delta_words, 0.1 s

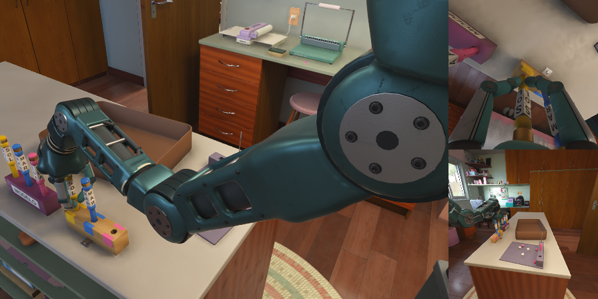R -311 531 553, 0 100 0, 91 0 -41, 7, tips 0 -12 152, 10 6 152, -10 6 152. Base. Camera 614, 3 56 83, 100 -6 0

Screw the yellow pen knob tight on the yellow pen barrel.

R down 4 ccw 1 close 2t500519489i477487484m521488485
